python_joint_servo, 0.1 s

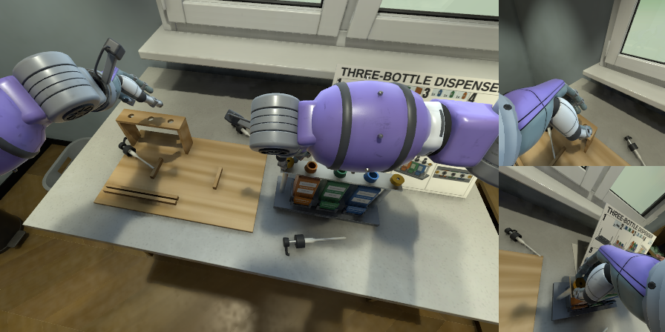R joints 96 26 -92 113 41 -107 122, 466 -69 156, 0 1 -100, 79 -62 -1, 17, tips 15 30 124, 24 62 126, 6 63 125, -10 41 58. L joints 68 64 -52 119 29 -67 114, 563 246 243, 44 -44 -78, -71 -71 0, 34, tips 15 -22 125, 24 -71 125, 7 -71 125, -10 -40 66. Torso joints 457. Base. Head 3 54. Camera 148 4 573, 58 3 -81, 5 -100 0
right.servo_j([1.675, 0.461, -1.614, 1.978, 0.721, -1.874, 2.131])
right.gripper.move(0.017)
right.move_thumb(0.015, 0.030, 0.124)
right.move_index(0.024, 0.062, 0.126)
right.move_middle(0.006, 0.063, 0.125)
right.move_ring(-0.010, 0.041, 0.058)
left.servo_j([1.194, 1.109, -0.904, 2.082, 0.510, -1.169, 1.985])
left.gripper.move(0.034)
left.move_thumb(0.015, -0.022, 0.125)
left.move_index(0.024, -0.071, 0.125)
left.move_middle(0.007, -0.071, 0.125)
left.move_ring(-0.010, -0.040, 0.066)
torso.move(0.457)
base.move(0.000, 0.000, 0.000)
head.move(0.051, 0.948)

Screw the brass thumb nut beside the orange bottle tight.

right.servo_j([1.762, 0.318, -1.686, 1.773, 0.995, -1.992, 2.550])
right.gripper.move(0.003)
right.move_thumb(0.017, 0.043, 0.120)
right.move_index(0.023, 0.056, 0.124)
right.move_middle(0.006, 0.056, 0.122)
right.move_ring(-0.010, 0.042, 0.057)
left.move_ring(-0.010, -0.040, 0.065)
head.move(0.049, 0.946)
